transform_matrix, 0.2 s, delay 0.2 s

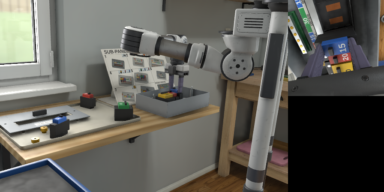R 552 -271 97, 0 2 -100, -95 32 1, 43. Base. Camera 58 1036 407, 44 -87 -24, -89 -46 4
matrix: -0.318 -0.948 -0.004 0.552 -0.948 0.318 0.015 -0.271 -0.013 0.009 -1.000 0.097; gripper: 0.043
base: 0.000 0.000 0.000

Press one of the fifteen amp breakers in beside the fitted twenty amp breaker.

matrix: -0.317 -0.948 -0.004 0.551 -0.948 0.317 0.014 -0.271 -0.012 0.008 -1.000 0.075; gripper: 0.033
